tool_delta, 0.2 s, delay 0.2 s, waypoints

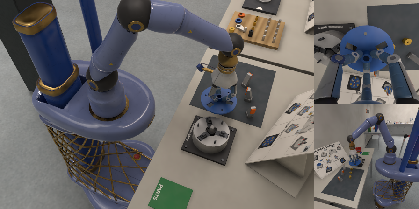R 223 849 706, 1 100 0, 83 -1 56, 18, tips 0 -18 146, 15 8 146, -14 8 146. Base. Camera 1817, -1 78 62, 100 2 0

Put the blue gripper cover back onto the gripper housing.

R434420490501500500486t500521489i476486484m526484481 B501500500
